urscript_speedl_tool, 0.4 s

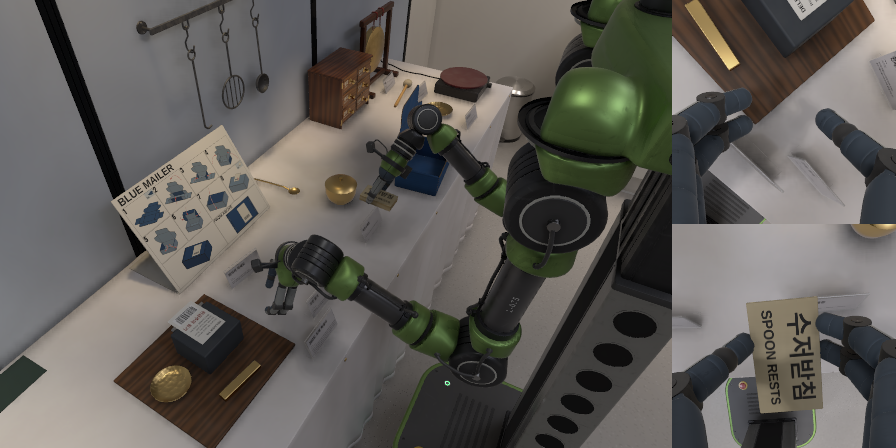R 112 787 992, -33 93 18, 48 0 88, 46, tips 0 -31 145, 12 32 146, -12 32 146. L -133 822 669, -40 92 4, -23 -15 96, 48, tips 0 33 146, 12 -32 147, -12 -32 147. Base. Camera 1006, 1 67 74, 100 -1 0

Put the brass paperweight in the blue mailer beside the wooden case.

speedl(in_tool([0.000, 0.000, 0.000, 0.00, 0.00, 0.00]), a=5) # right
rq_move(193) # right
set_thumb([0.000, 0.000, 0.000]) # right
set_index([0.000, 0.000, 0.000]) # right
set_middle([0.000, 0.000, 0.000]) # right
speedl(in_tool([0.060, -0.070, 0.056, 0.26, -0.28, -0.56]), a=5) # left
rq_move(172) # left
set_thumb([0.000, -0.008, -0.002]) # left
set_index([0.000, 0.006, -0.001]) # left
set_middle([0.000, 0.004, -0.001]) # left
set_base([0.000, 0.000, 0.000])
